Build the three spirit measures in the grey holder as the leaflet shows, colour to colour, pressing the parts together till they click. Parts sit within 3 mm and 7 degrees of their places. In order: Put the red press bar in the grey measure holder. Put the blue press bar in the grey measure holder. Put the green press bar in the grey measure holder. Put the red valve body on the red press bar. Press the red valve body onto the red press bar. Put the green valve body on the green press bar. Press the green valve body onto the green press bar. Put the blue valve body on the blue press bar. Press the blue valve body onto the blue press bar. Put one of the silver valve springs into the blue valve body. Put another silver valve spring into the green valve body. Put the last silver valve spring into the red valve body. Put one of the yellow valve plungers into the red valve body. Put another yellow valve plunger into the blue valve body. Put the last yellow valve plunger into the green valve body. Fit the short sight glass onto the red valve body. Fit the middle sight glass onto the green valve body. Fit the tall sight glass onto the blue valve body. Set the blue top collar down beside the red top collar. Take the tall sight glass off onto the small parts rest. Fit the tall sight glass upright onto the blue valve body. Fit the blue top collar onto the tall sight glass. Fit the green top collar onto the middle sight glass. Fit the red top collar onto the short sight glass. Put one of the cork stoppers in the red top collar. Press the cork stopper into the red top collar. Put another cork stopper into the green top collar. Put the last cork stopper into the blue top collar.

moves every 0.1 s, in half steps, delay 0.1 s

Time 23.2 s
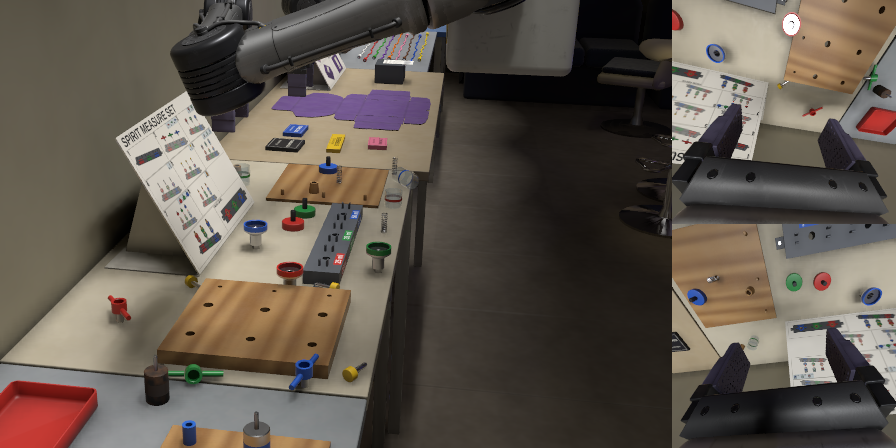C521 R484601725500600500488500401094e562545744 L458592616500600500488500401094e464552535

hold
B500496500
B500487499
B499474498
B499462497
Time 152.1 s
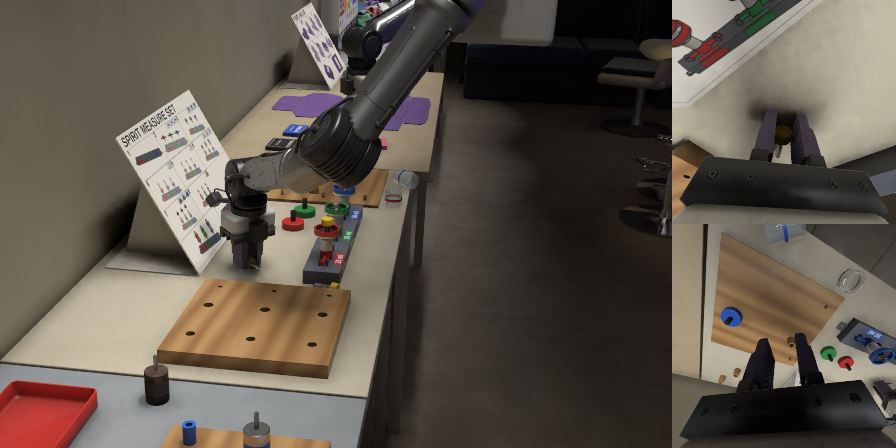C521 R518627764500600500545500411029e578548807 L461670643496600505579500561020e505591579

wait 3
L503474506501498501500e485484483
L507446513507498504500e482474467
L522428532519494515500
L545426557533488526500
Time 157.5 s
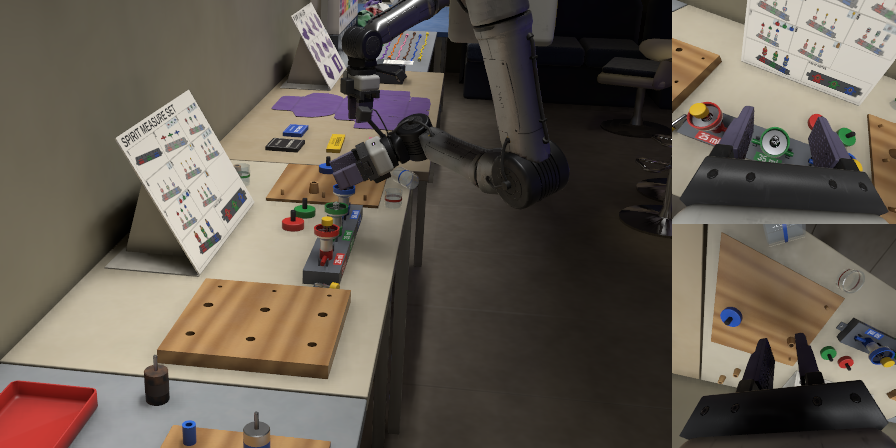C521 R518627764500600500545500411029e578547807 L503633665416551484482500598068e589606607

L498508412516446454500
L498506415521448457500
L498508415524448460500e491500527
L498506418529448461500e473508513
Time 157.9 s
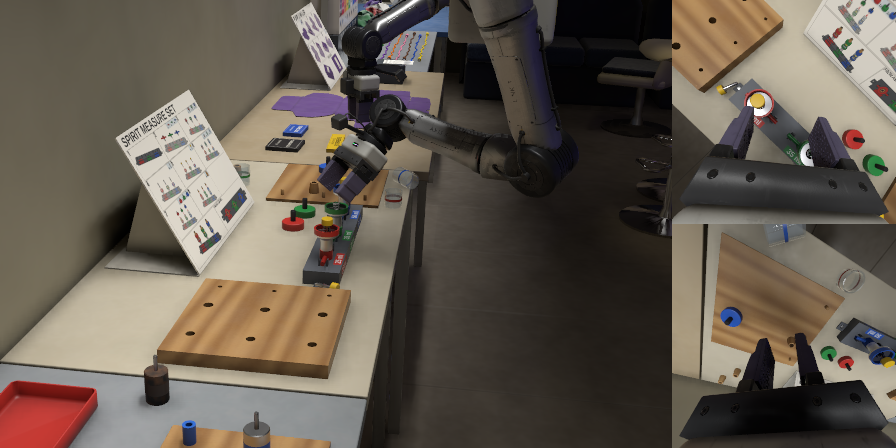C521 R518627764500600500545500411029e578548807 L502635646448578467446499584068e592605614

L496504419532448464500e463512501
L496504422534448467500e463512498
L495504424537448469500e469508509
L495512427539450476500e475506515
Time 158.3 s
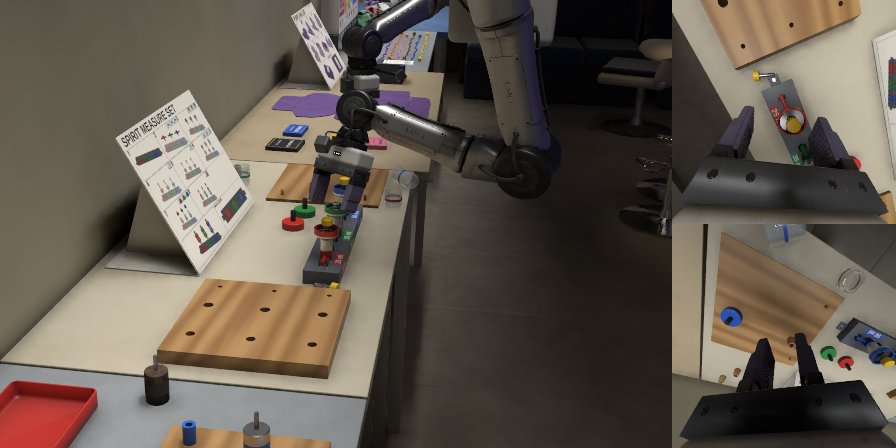C521 R518627763500600500545500411029e578547807 L502636629482595475418500557068e585607615

L494522434538454481500e476508491
L496540449529466486500e482508481
L495556468517478494500
L498566487508488497500
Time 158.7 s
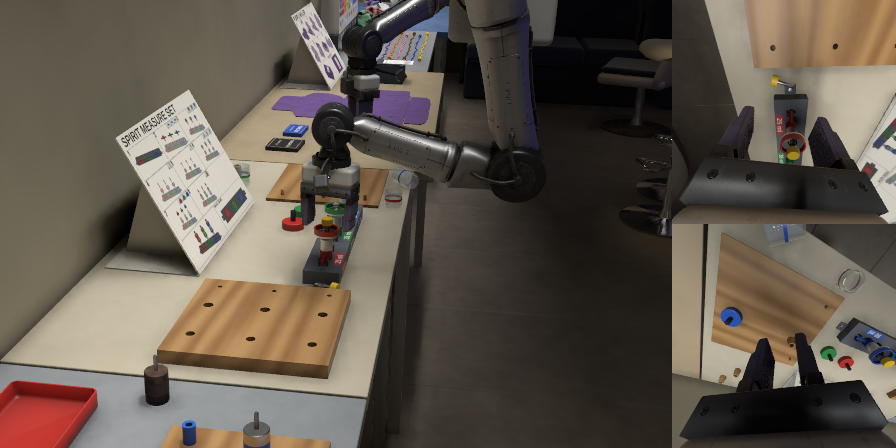C521 R518627763500600500545500411029e578548807 L500643616499600498405500530068e582608613

L500566497
L499560499
L501550499
L501528501
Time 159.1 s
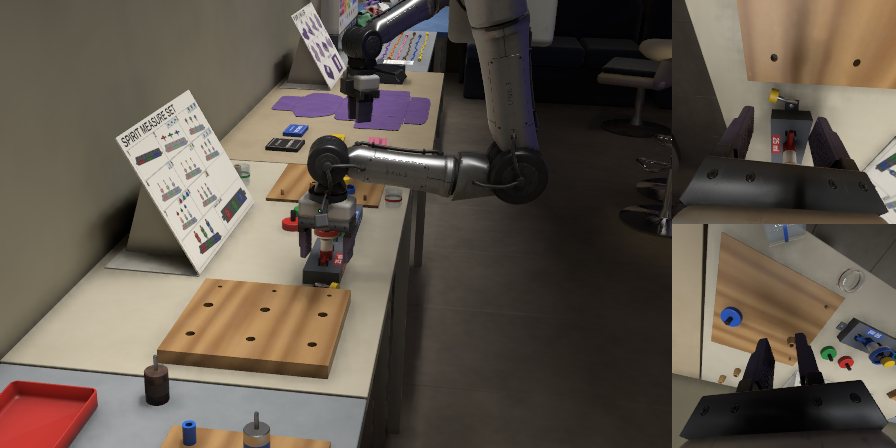C521 R518627763500600500545500411029e578548807 L500656615500600500404500527068e582608612

hold
hold
hold
L500528500500502500500e497500503
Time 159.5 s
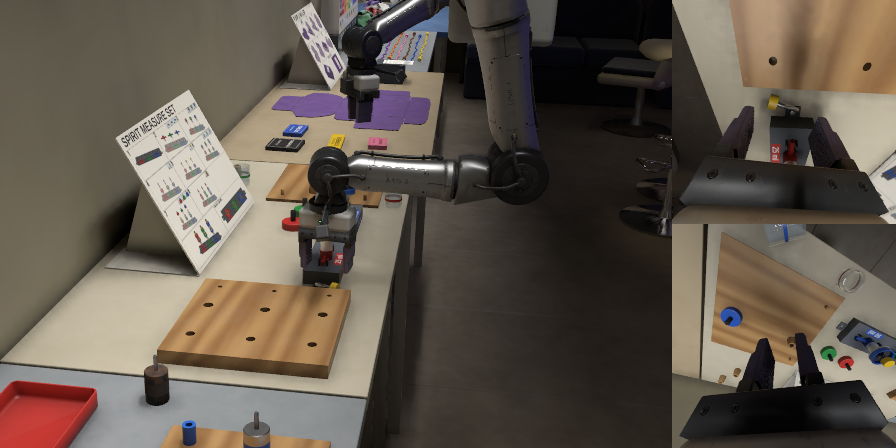C521 R518627764500600500545500411029e578548807 L500658615500600500404500527068e582608611

L500554500e494500500
L501554499500502500500e494502497
L501540499
L500522500
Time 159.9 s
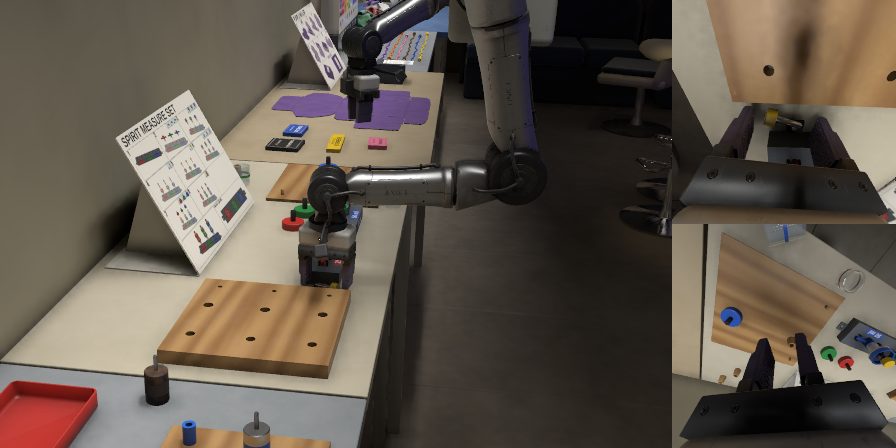C521 R518627763500600500545500411029e578548807 L500669615500600500404500528068e581609611

L500506500
hold
L501498499500500500460
L500500500500500500460
L500500500500500500460
hold
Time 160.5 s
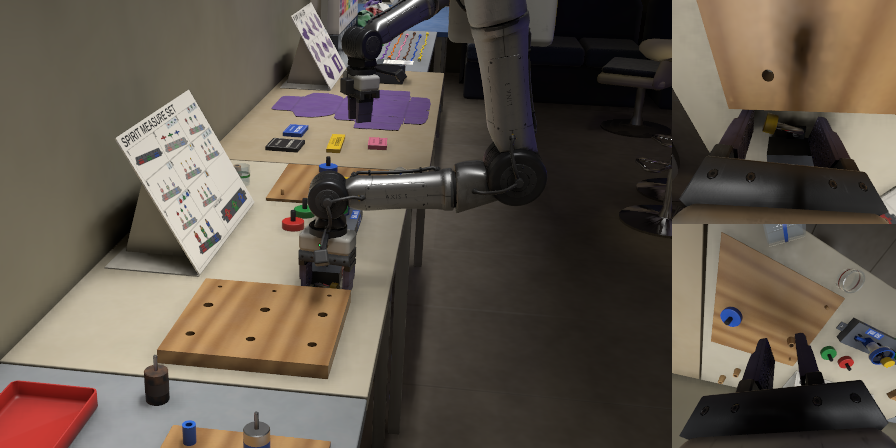C521 R518627764500600500545500411029e578548807 L500670615500600500404500528068e581609611

hold
L500500500500500500460
L500500500500500500460
L500500500500500500490
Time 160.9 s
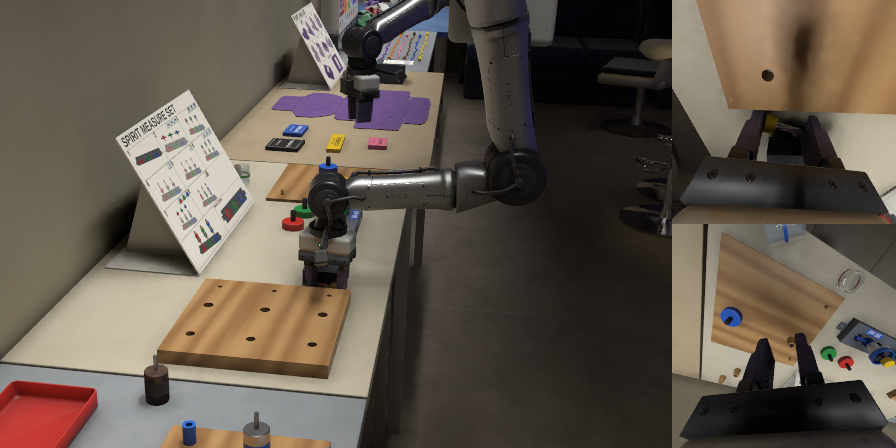C521 R518627764500600500545500411029e578548807 L500670615500600500404500528046e581609611

L500500500500500500490
L500500500500500500490
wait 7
L500474500
L500444500
L500412500e507496507
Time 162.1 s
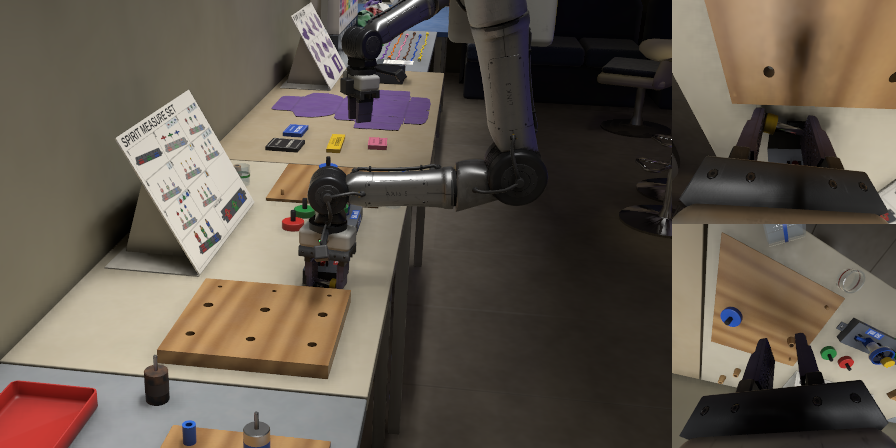C521 R518627764500600500545500411029e578548807 L500664615500600500404500528046e582609611

L499390501e500498511
L497378503500502500500e490502510
L495382509501508499500e478506506
L480412536501528499500e456510497
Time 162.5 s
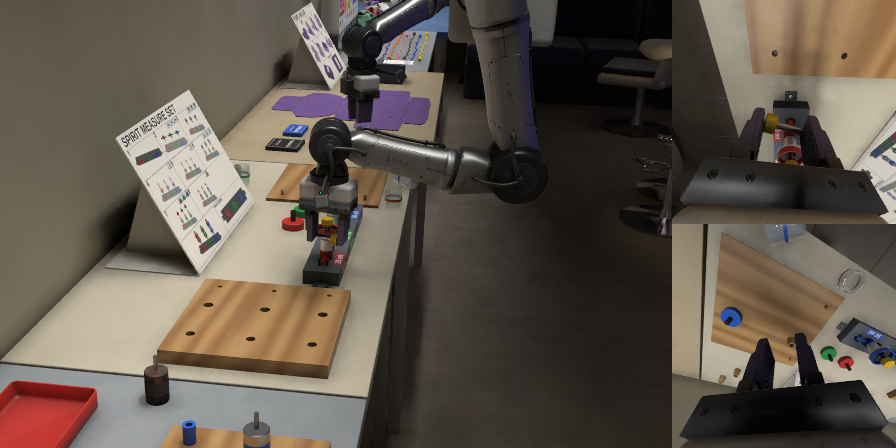C521 R518627763500600500545500411029e578548807 L500639616500600500405500531046e580609613

L462454563499552499500e439512489
L453500579499566499500e432512485
L450534585501570499500e435510485
L449548586503572500500e432506488
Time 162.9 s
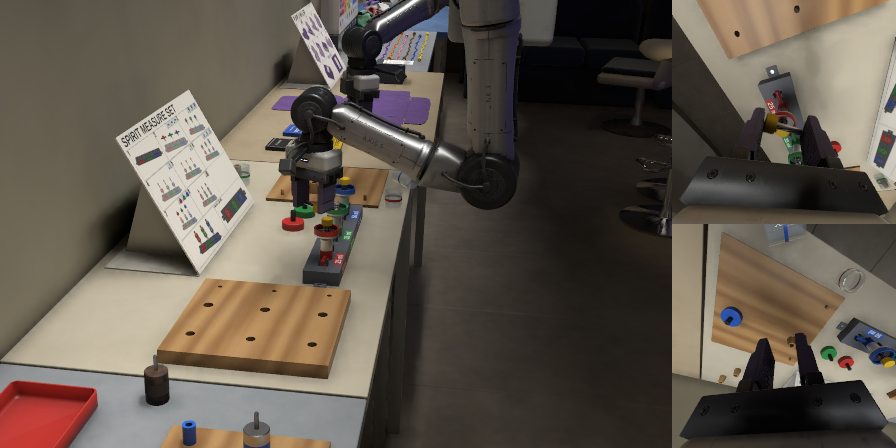C521 R518627764500600500545500411029e578548807 L491637631501600499428501569046e566611610

L447548588501572501500e428502492
L447550588501572501500e424500499
L450550588503574500500e420496506
L450550588503574500500e417490512
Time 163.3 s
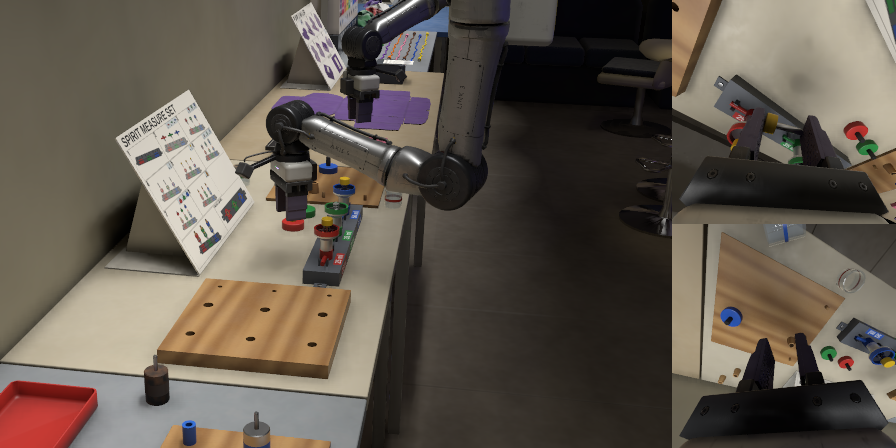C521 R518627763500600500545500411029e578548807 L480648650501600499475501597046e550611610

L450550585501570501500e417484521
L457556575501560501500e429482526
L466560562503550500500e441482527
L480558539503532500500
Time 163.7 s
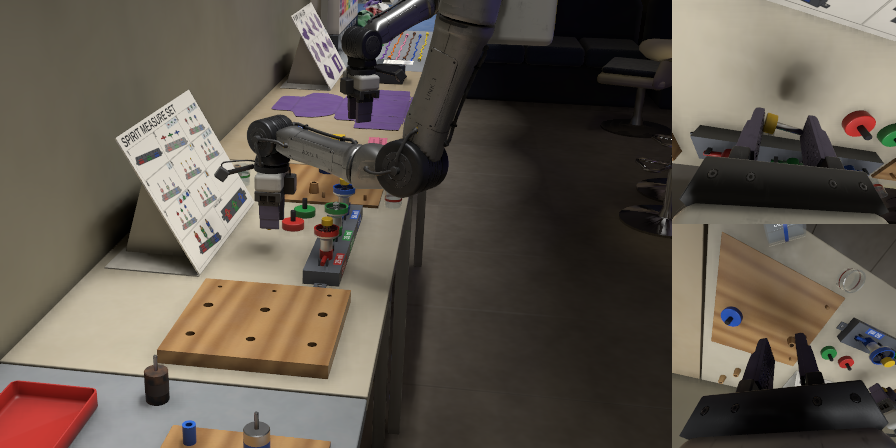C521 R518627764500600500545500411029e578548807 L470660666501600499520501598046e533607615

L488550519501516501500
L496532507
hold
hold
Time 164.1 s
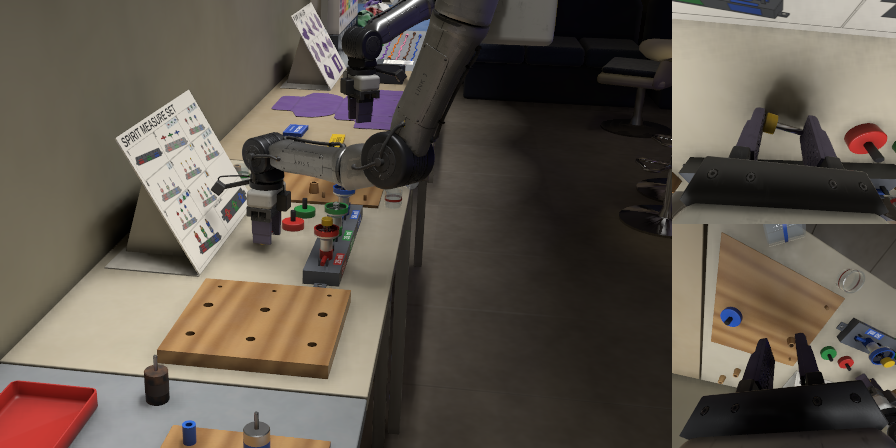C521 R518627764500600500545500411029e578548807 L469667668500600500527500596046e530606617

hold
L500512500
L500522500
L501516501
hold
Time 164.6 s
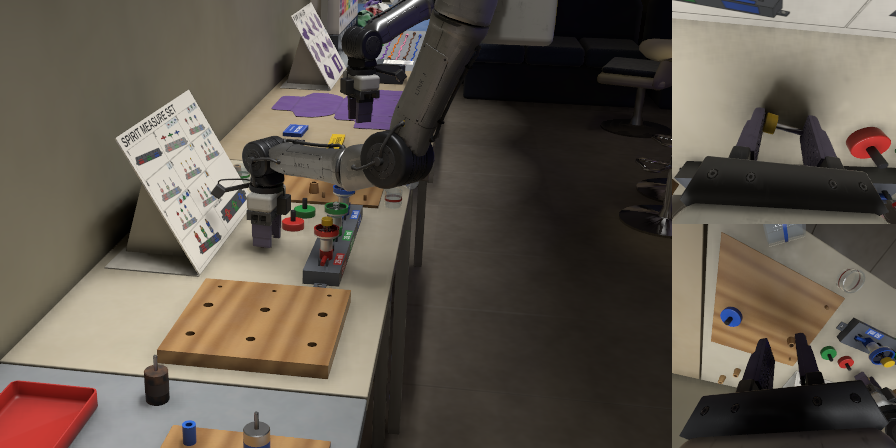C521 R518627764500600500545500411029e578547807 L469670668500600500527500596046e530606617

hold
hold
L499500499500500500526
hold
L500500500
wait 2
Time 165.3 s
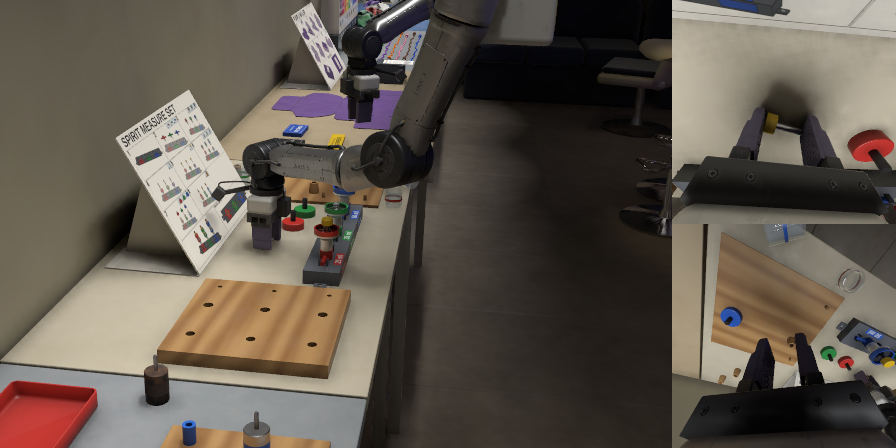C521 R518627764500600500545500411029e578547807 L469670668500600500527500596050e530606617

hold
hold
hold
hold
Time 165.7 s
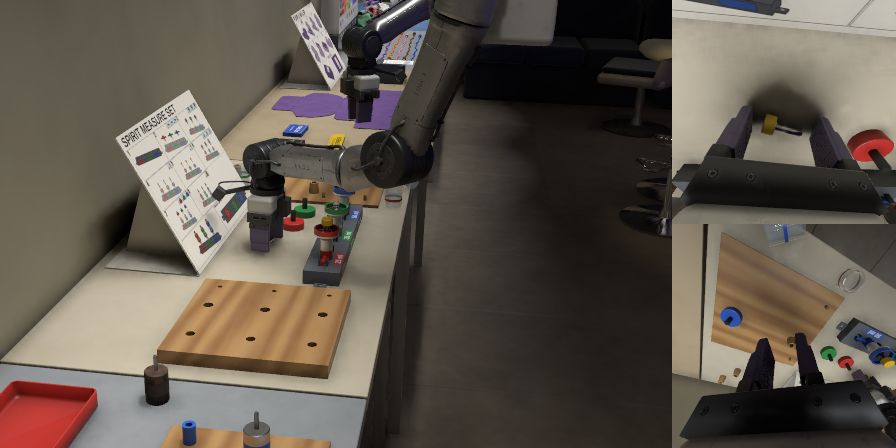C521 R518627764500600500545500411029e578547807 L469670668500600500527500596072e530606617

hold
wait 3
L499474499500498500472
L499448499500490500500
L498440496500470500500
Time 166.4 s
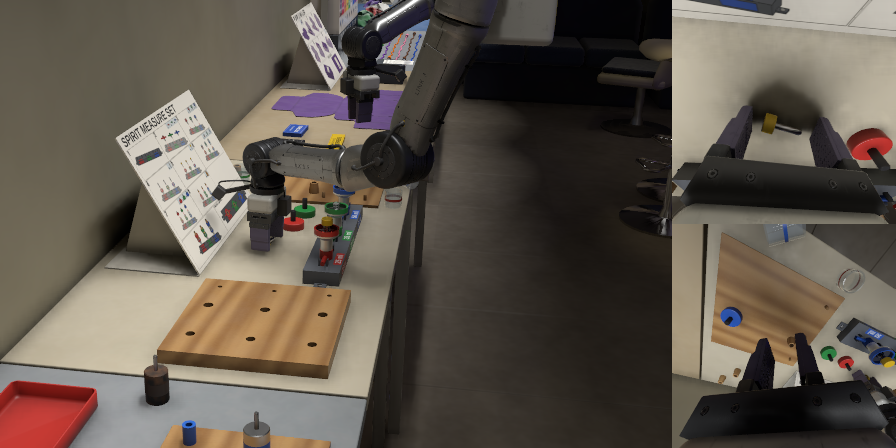C521 R518627764500600500545500411029e578547807 L469666668500600500525500597072e531606616

L498448493501448499500e522504518
L497468492500436497500e525502529
L495490490499432499500
L495498490499432499500
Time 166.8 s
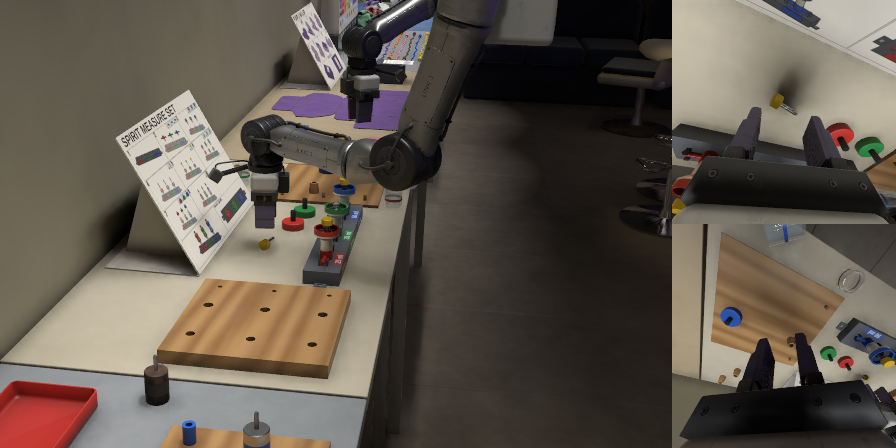C521 R518627764500600500545500411029e578548807 L468657667501600500486500599044e536607621

L498498490500432500500
L498498490500432500500e510500510
L497500492500434500500e500502497
L494500489500434500500e498502496
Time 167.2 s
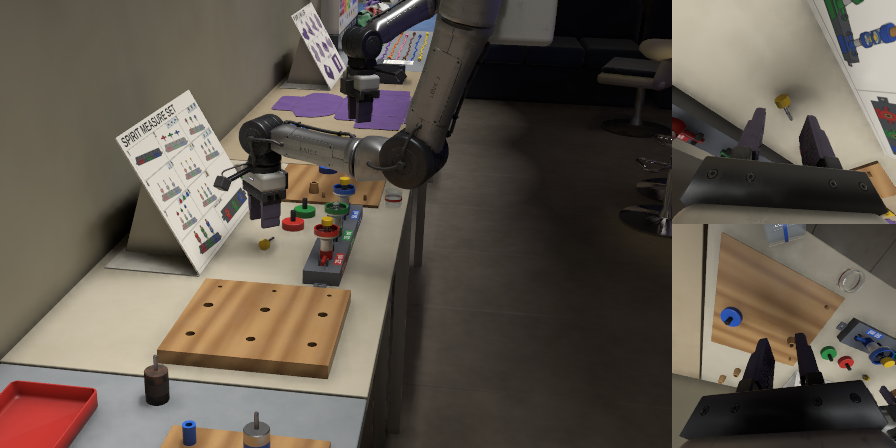C521 R518627764500600500545500411029e578548807 L468657665501600501439500579044e538607623

L495502490501436499500e501500499
L498510493501450499500e497500494
L498518496500466500500e498500496
L500514497500484500500
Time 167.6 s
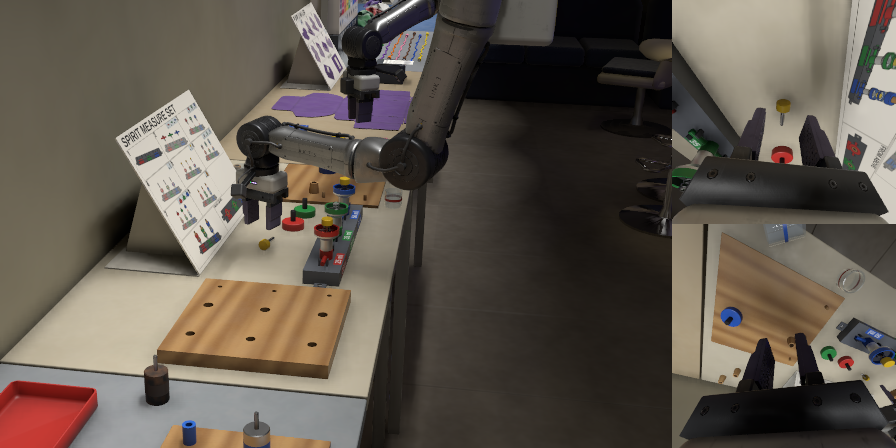C521 R518627764500600500545500411029e578547807 L467658663501600502412500547044e538607623

L500504500500496500500
hold
hold
L500528500500500500500
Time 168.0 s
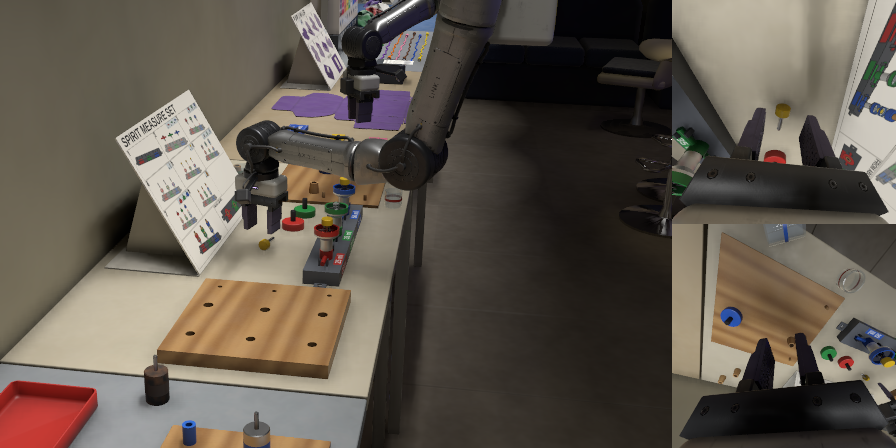C521 R518627764500600500545500411029e578547807 L467659663501600502410500543044e538607623

L501554501
L500554500
L500538500
L500520500
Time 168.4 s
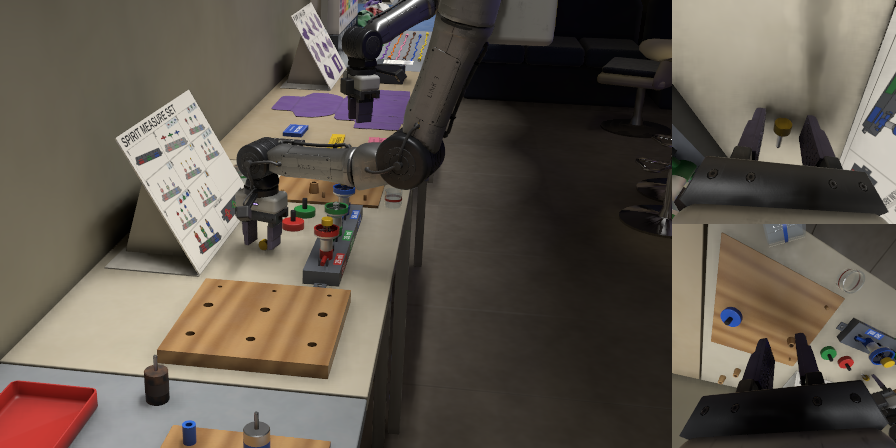C521 R518627764500600500545500411029e578547807 L467670663501600502410500543044e536607623

hold
hold
L500500500500500500460
L500502500500500500460
L500500500500500500460
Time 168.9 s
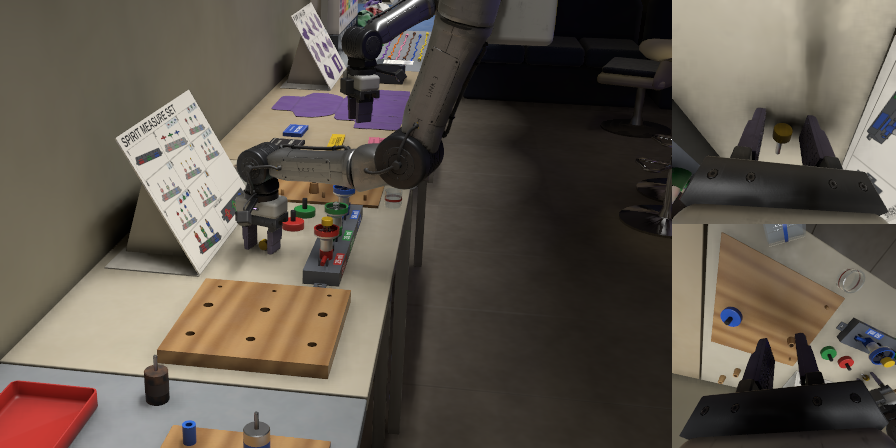C521 R518627764500600500545500411029e578547807 L467670663501600502410500543044e536607623

hold
hold
L501502499500500500465
hold
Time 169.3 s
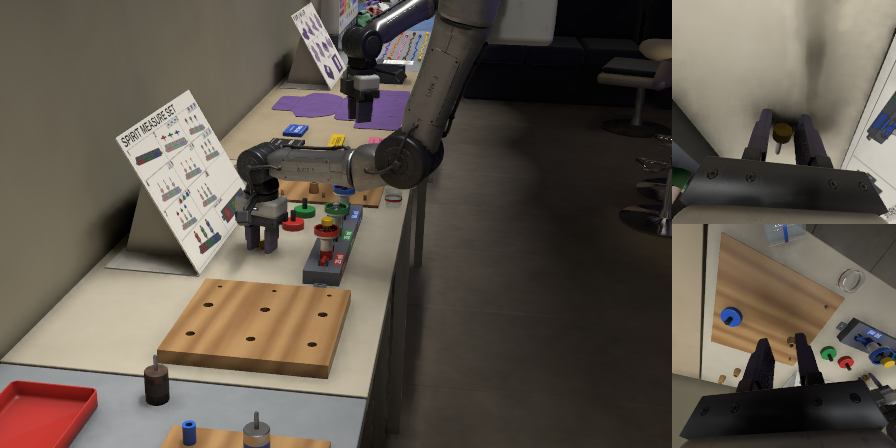C521 R518627764500600500545500411029e578547807 L467670663501600502410500543022e536607623

L500500500
hold
hold
L506474500494502503500
L513448501486508506500
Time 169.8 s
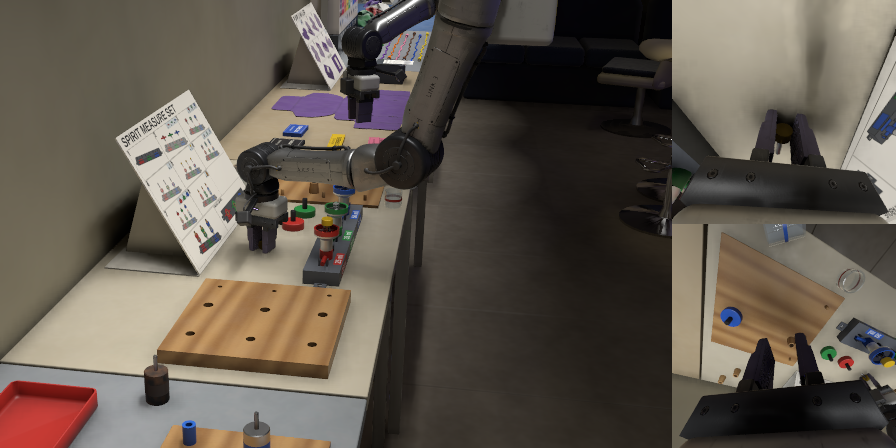C521 R518627764500600500545500411029e578547807 L467670663501600501410500543020e537607623

L527434501471516516500
L540430502455524527500
L550434503450528532500e542510490
L550438503449528537500
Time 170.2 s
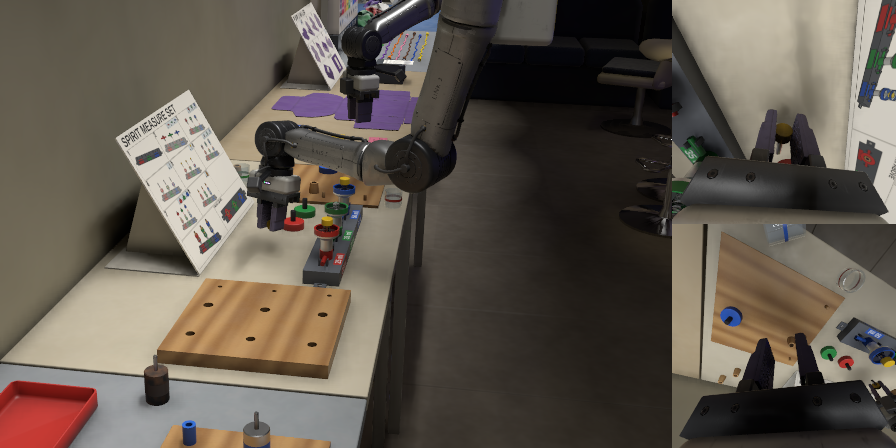C521 R518627764500600500545500411029e578548807 L474655663484596478417499556020e545609621

L547440503449528540500
L545440504452528542500
L547438506455528545500e542506485
L548438507457530548500e568506495
